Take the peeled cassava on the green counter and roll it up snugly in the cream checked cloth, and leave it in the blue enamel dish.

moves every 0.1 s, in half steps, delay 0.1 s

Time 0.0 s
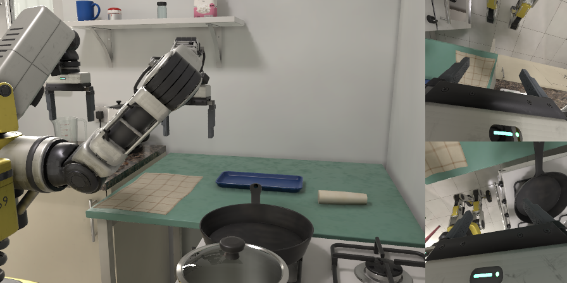C512 R485553503500600500597500475110e483513432 L402546526500600500403500525110e331505535

hold
B500500497
B500500488
B500500476
R501500498 B500500464
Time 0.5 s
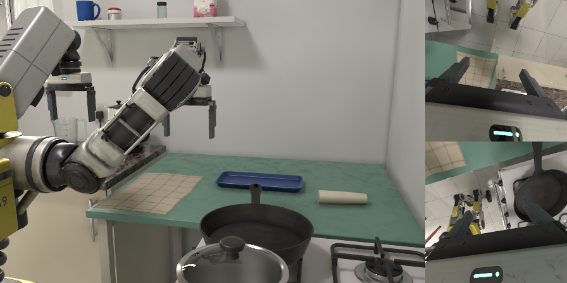C512 R485553500500600500596500473110e482513430 L403546526500600500404500527110e332505536

B500500453
R501500498 L501500498 B500500444
B500500436
B500500430
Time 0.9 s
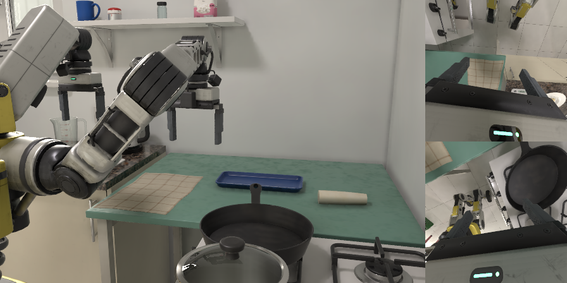C512 R490553483500600500591500459110e477513416 L412546521500600500409500541110e343505541

R499500497 B500500425
B500500423
B500500423
B500500424
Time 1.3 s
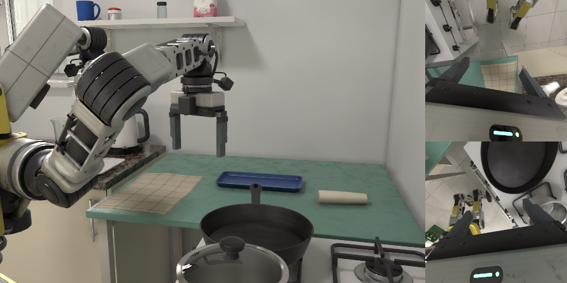C512 R492553456500600500580500439110e465513395 L425546511500600500420500560110e361505546

B500500428
B500500433
B500500441
R501500503 B500500450
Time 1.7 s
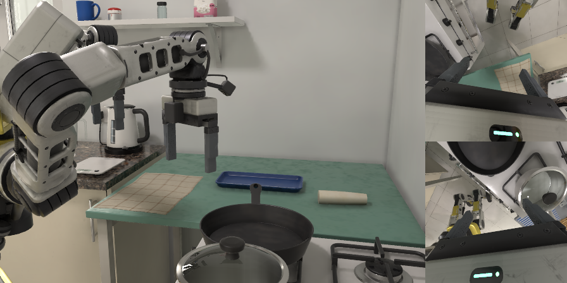C512 R489553432500600500565500424110e448513377 L434546499500600500435500576110e380505547

B500500460
B500500470
B500500482
B502500494
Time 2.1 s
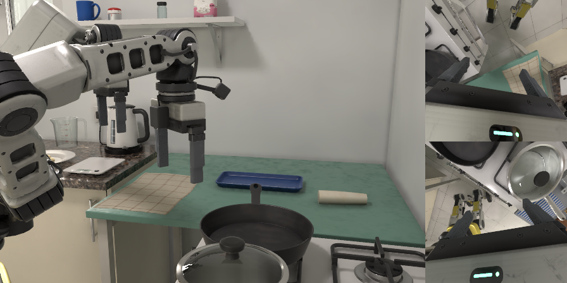C512 R485553420500600500556500417110e437513369 L438546492500600500444500583110e391505546

R501500503 L501500503 B512500500
B528500501
B541500500
B543500500
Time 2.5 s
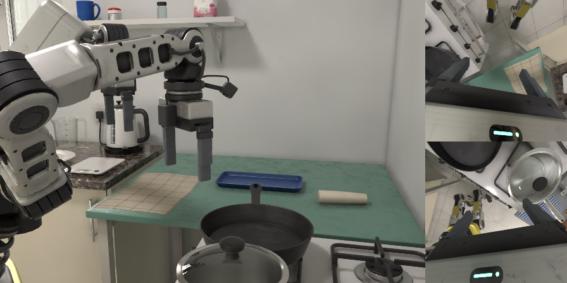C512 R491553424500600500556500417110e441513371 L444546496500600500444500583110e396505549

B536500500
B520500500
hold
hold
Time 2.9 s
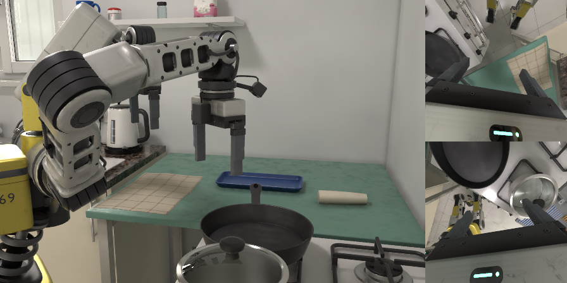C512 R503554432500600500556500417110e453513380 L456546505500600499444500583110e409505558

hold
hold
hold
hold
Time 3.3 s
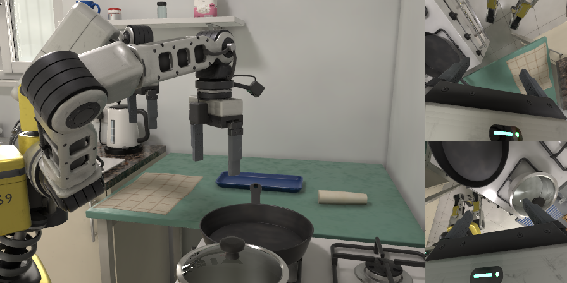C512 R501553431500600500556500417110e453513379 L455546504500600500444500583110e408505557

hold
B500500503
B500500510
B500500519
B500500529
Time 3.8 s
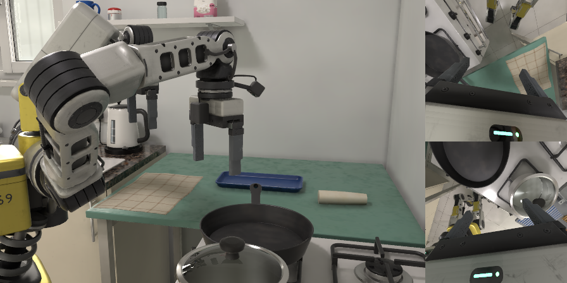C512 R502553432500600500557500418110e454513380 L455546504500600500443500582110e407505557

R501500503 B500500539
L499500502 B501500548
B501500555
B500500562
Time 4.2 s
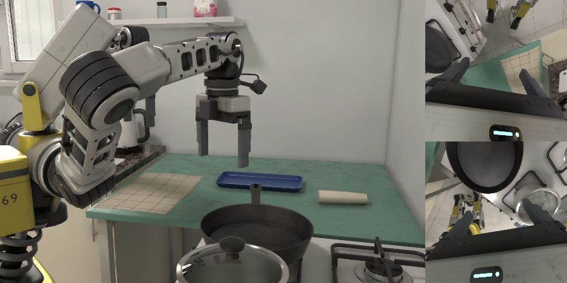C512 R506553445500600500566500425110e464513388 L451546511500600500434500575110e398505559

B500500568
B501500573
R501500503 B501500577
B500500580
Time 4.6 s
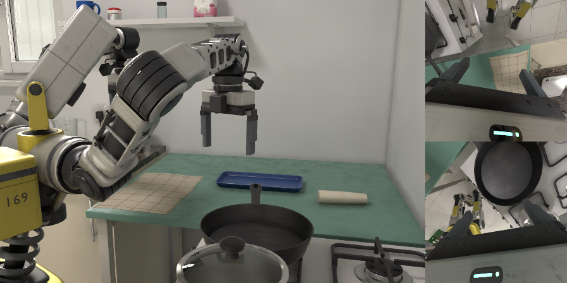C512 R509553468500600500579500439110e480513404 L442546522500600500420500561110e380505558

B500500581
B501500581
B501500579
B501500577
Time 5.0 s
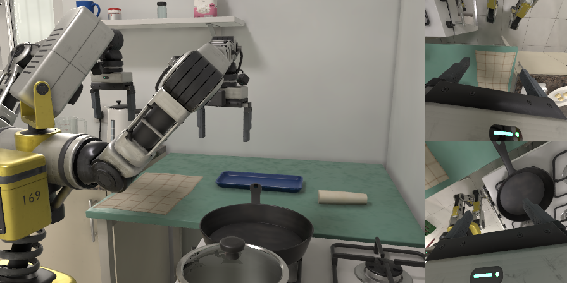C512 R507553494500600500591500458110e494513428 L430546532500600500409500542110e360505553

B500500574
B500500570
R501500498 B500500563
B501500556
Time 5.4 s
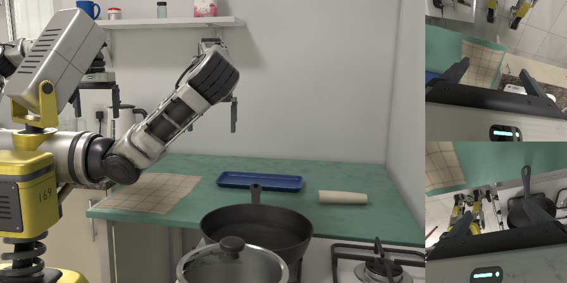C512 R499553519500600500598500479110e501513451 L416546539500600500402500520110e343505544

B501500549
B500500541
B500500532
R501500498 B500500522
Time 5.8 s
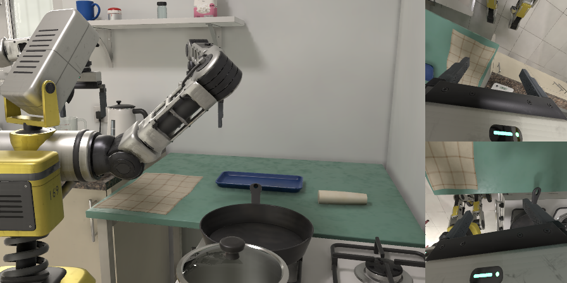C512 R490553538500600500600500497110e503513468 L404546542500600500400500503110e333505536

R501500498 B500500512
L502500501
R501500498
hold
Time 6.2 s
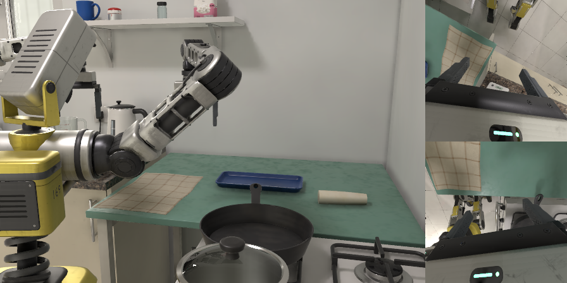C512 R487553542500600500600500501110e504513473 L401546543500600500400500498110e330505533

hold
hold
hold
R504500500500502500500
R516500505504508500500
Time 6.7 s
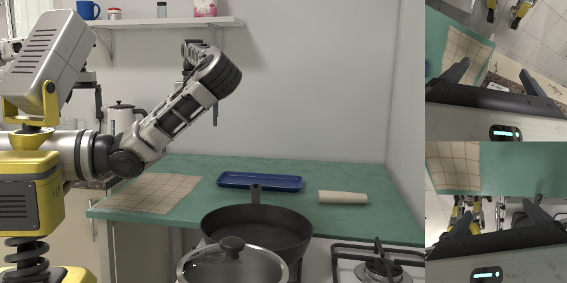C512 R487553541500600500600500501110e504513473 L401546543500600500400500499110e330505533

R533500512510518499500
R554502516514528500500e515522488
R572504520519536500500e521532485
R592508523522546500500e524538482
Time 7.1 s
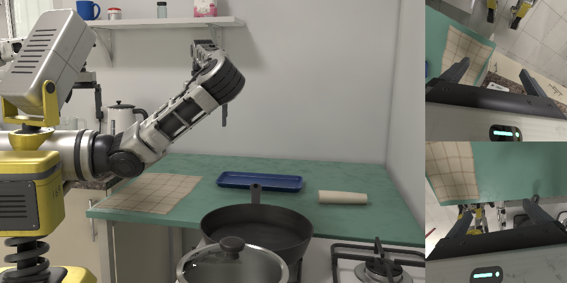C512 R496554544500600508599501485110e505516471 L401546543500600500400500498110e330505533

R610514521523554498500e525544483
R624522518524560499500e527552484
R633534514523564501500e529558488
R641546510522566500500e529562492
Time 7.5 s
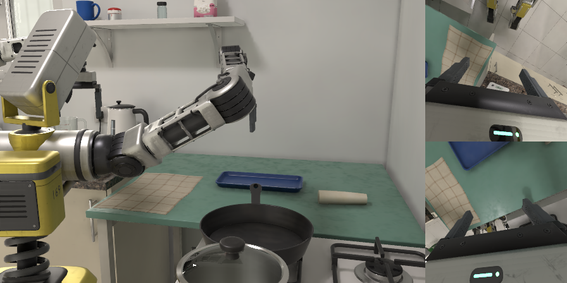C512 R520558548507597524585507447110e511525467 L401546543500600500400500498110e330505533

R645558507520568499500e529566499
R643568504517568496500e526568507
R634576503513566494500e524566515
R624578503513562491500e523562524
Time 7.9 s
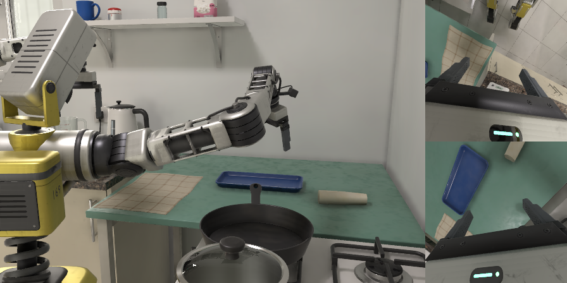C512 R551571549521593530549516415110e517539467 L401546543500600500400500498110e330505533

R613578506510558488500e517554525
R600574507507552485500e514548533
R589564510506546483500e512546536
R578550512506540480500e510538537
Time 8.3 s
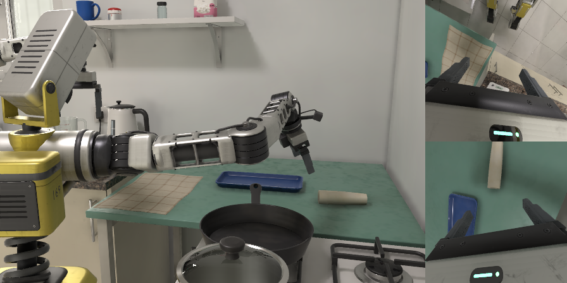C512 R574587551539589524513520403110e521552473 L401546543500600500400500498110e330505533

R567538514504534479500e508532539
R556526517504526479500e505522537
R546516517504520479500e503512528
R536508514503516481500e503510525
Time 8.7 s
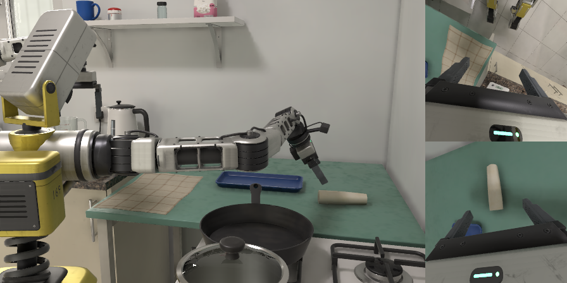C512 R588595554556581515493523403110e523559482 L401546543500600500400500499110e330505533

R527502513504512483500e501508520
R518500509502508489500
R510498506500504493500
hold
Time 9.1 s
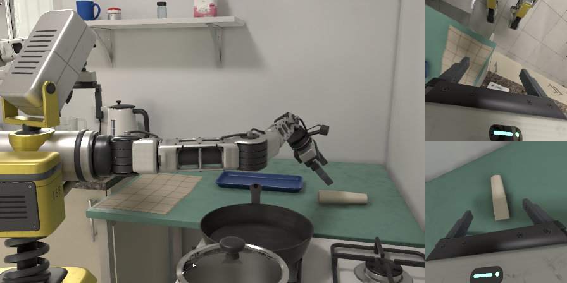C512 R593595557565575512488526404110e523560486 L401546543500600500400500498110e330505533

hold
hold
R509520501500502500481 L490512515487480499460
R518542505500502500460 L481524530474458495460
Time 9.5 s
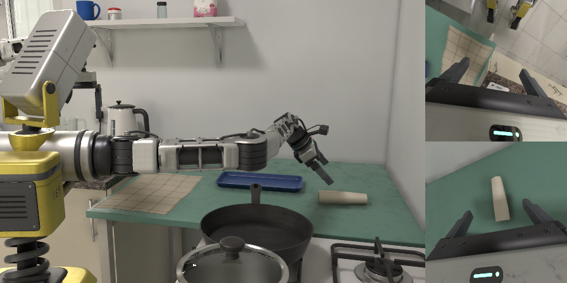C512 R593596557566574511488526404110e523560487 L401546543500600499400500497110e330505533

R524554511500500500462 L473540547463442491460
R528556508503500499492 L470554554459430486460e443546533
R527548506 L469570559458426480467e427554529
R524536503500500500500 L471580560461426475500e417566523
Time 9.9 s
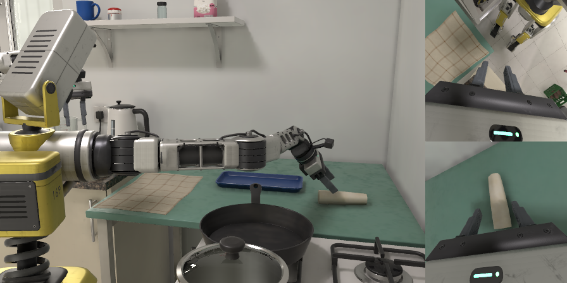C512 R599607558567574511487526404066e523561491 L395556553515595474412501452032e322513539

R523532505 L473590561466428468500e409574513
R526530505 L477594561471432467500
R526528505 L480592556480440468500
R522524502 L482586550485448471500
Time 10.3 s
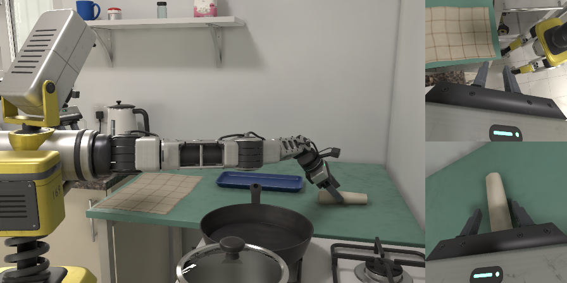C512 R604614559566574511487526404066e522564497 L389576566551580469449500414032e304528543

R513514501 L485566538491460477500
R504504500500500500464 L490544527495474485500
L497520512497488493500
L500506504
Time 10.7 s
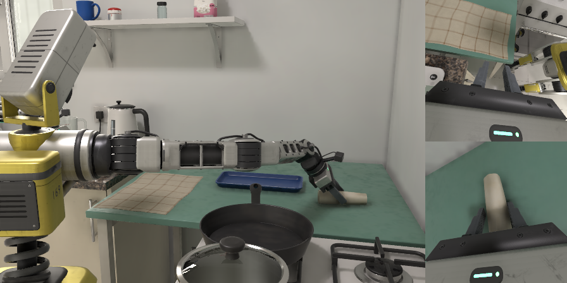C512 R607617559566574511487526404049e521565502 L387588573568570480472500404032e293541541

hold
L500500500502500501500
hold
hold
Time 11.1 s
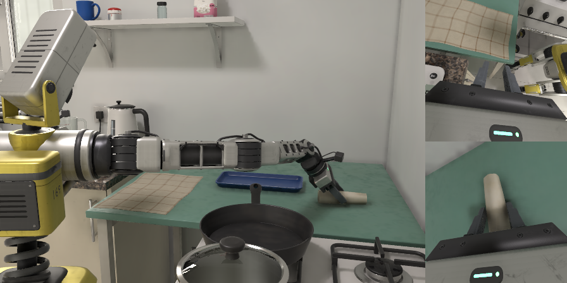C512 R607617560566574511487526404044e521565502 L387589574569570481473500404032e292541541

R494478501
R483456504500498500500
R464442512500488500500
R442440520501474498500
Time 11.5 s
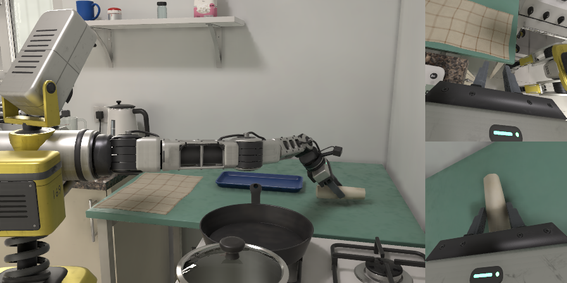C512 R604611560566574512488526404044e522564499 L387589574569570481473500404032e292541541

R413450532501452498500
R388466542500434500500
R373476547499426502500
R368480546499424502500
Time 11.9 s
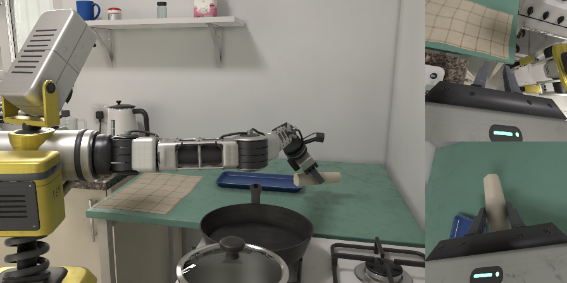C512 R584602568557573536526526407044e523559484 L387589574569570481473500404032e292541541

R365484544500424500500
R363486540500424500500e496500466
R362488537502424501500e496506476
R362490533502424501500e499508487
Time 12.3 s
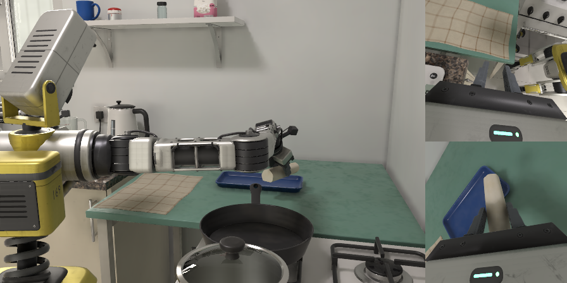C512 R556598576530574561571525434044e522557474 L387589574569570481473500404032e292541541

R360494529500424500500
R358496525500424500500
R358500521499424502500
R359502516499424502500
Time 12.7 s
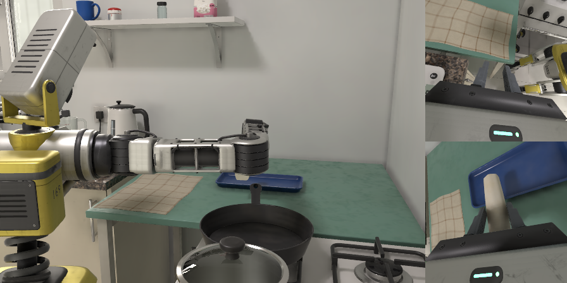C512 R526597582493574567595525482044e522558473 L387589574569570481473500404032e292541541

R357506515502422501500
R358508511502422501500
R358510506500424500500
R360512503500426500500
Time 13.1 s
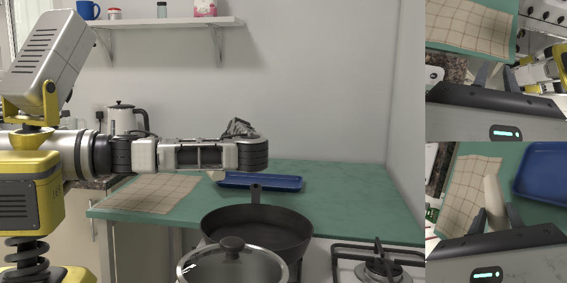C512 R499599585462574555592525530044e523560482 L387589574569570481473500404032e292541541

R362516500499426502500
R367518496499426502500
R376520494500430500500
R387522494502438501500e475512591
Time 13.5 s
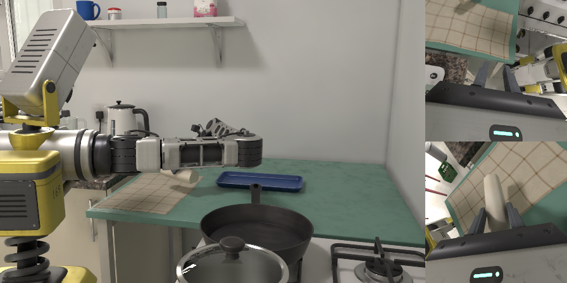C512 R470602585438574526562526574044e522562500 L387589574569570481473500404032e292541541

R413526494502454501500e475508572
R438528496500470500500
R461532498500482500500
R474534500500490500500
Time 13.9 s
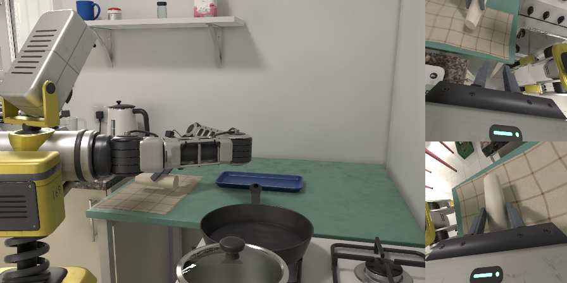C512 R449609583433574501529526592044e516565516 L387589574569570481473500404032e292541541

R483534501500496500500
R487530501500498500500
R494518501
hold
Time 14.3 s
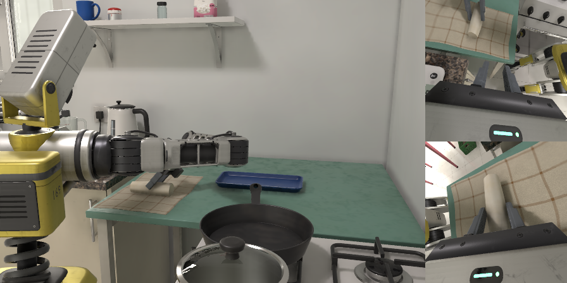C512 R445616584433574498526526593044e514568520 L387589574569570481473500404032e292541541

hold
hold
R500498500500500500514
hold
hold
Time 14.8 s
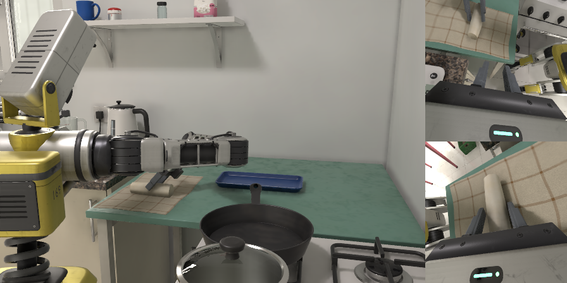C512 R445616584433574499526525593058e514568520 L387589574569570481473500404032e292541541

hold
R501490503 L508506495
R502470508502500497500 L521516490501500506500
R505450503504498493504 L537530479504500512500
R510436488508498488500 L553542472505500518500
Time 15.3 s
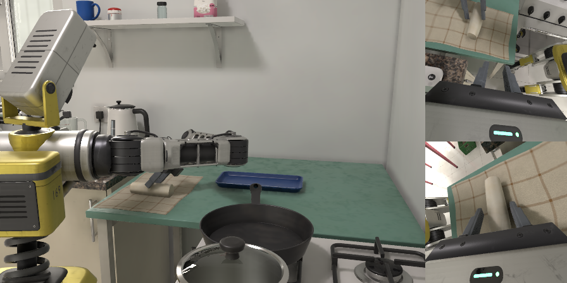C512 R445613585433575499526525593058e514567521 L389591573568571481473500404032e294541542

R518448457511498483500 L564550467506500520500
R524480418511498479500 L570552464507500523500
R526512393511498479481 L571554463507498523500e600454526
R525530390513498480500 L568554465507498523500
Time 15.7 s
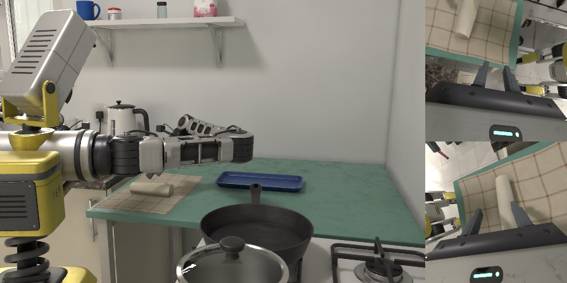C512 R448604578441581503527516595062e518563512 L400599567558580483473500404032e307535548

R519538403511498483488 L557550470507500519500
R514540423507498485500 L543544480506500513500
R508540446505498489500 L530538486502500508500
R504540464503498492500 L523536491
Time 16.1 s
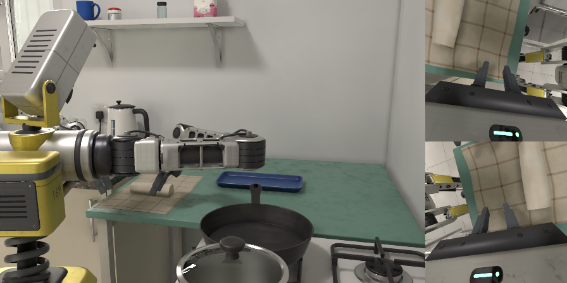C512 R453611555454588511528503596032e523561492 L414612560544589488473500404032e328529551

R501536477 L518534495501500503500
R500534486501500498500 L512532496
R498526492501500498500 L509522497
L504510498
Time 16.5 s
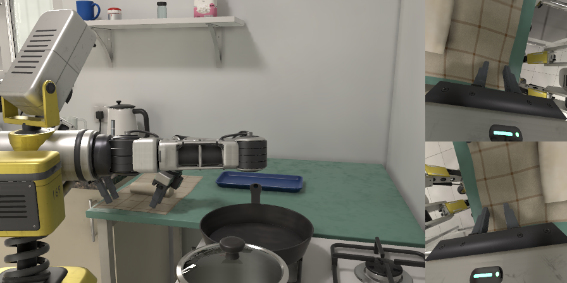C512 R454618549457590512527500596032e523561487 L418618558542590488473500404032e336531553

R500504500
R500502500
hold
L502502501
R500504500 L503506499
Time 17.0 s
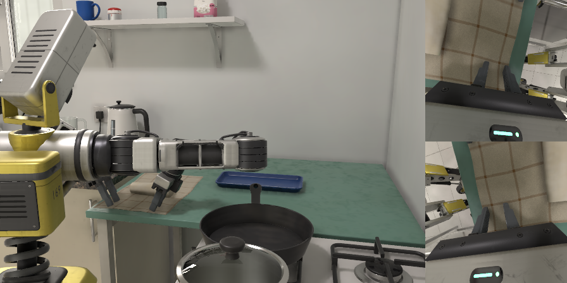C512 R454621548458590512527500596032e523561487 L419621558542590488473500404032e336532553

L503508499
R498506499 L503510499
L503512499500500500500
hold
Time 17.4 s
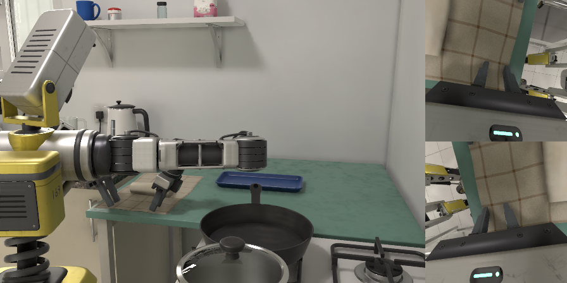C512 R453621548458590512527499596031e523561487 L419621558542590488473500404032e337532553

L501510498
hold
R499506502500500500492 L500510500500500500490
R500506504 L501510503500500500490
R501506506500500500490 L502510504502500501490
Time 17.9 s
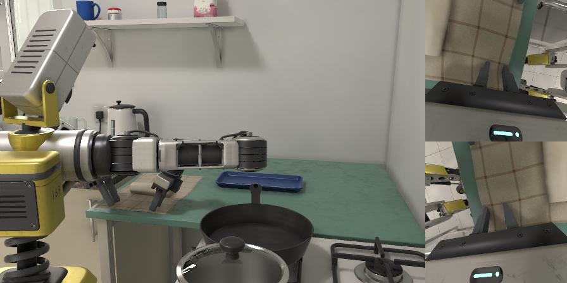C512 R453621548458590512527499596024e523561487 L420621558543590488473500404022e337532553

R503506507500500500494 L503510507
R503506507500500500490 L500510507499500502493
R502506508 L500512507
R503506509498500499497 L500512507502500501496
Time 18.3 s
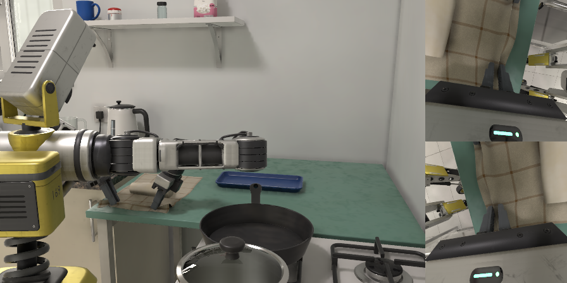C512 R453621549458590512527499596010e523561488 L420621559542590488473500404011e337533554

R503506509 L502512508502500501500
R502508508
R502508508 L500512507
R503508507
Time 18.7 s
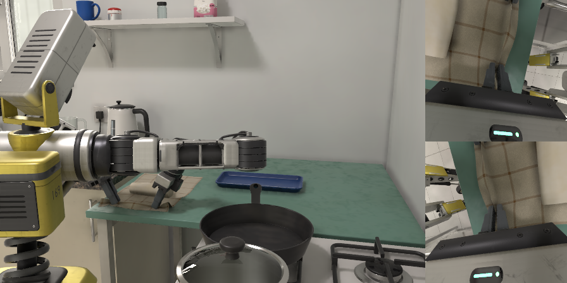C512 R454621551458590512527500596006e523562489 L421621560543590489474500404007e337534554

L500512504
hold
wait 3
R505488510 L500490507
R508466517 L500468514
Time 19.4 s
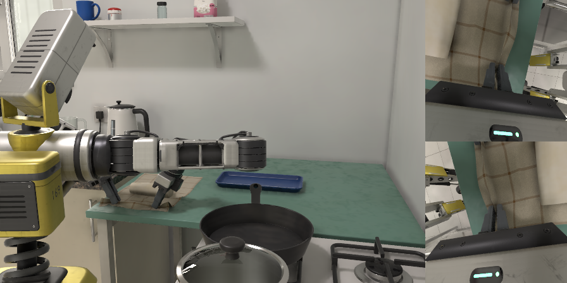C512 R454621551458590512527500596006e523562490 L421621560543590489474500404007e337534554

R508444522501500498495 L504446524501500503500
R510434525 L503436528
R512436534 L507436533
R511444543 L512442541
